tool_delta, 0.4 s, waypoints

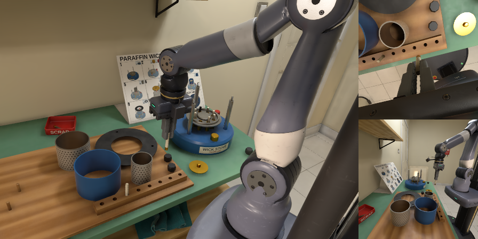R 12 442 648, -2 100 0, 83 1 56, 9. Base. Camera 650, 5 51 86, 99 -10 0

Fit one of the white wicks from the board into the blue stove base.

R545577429499500533497
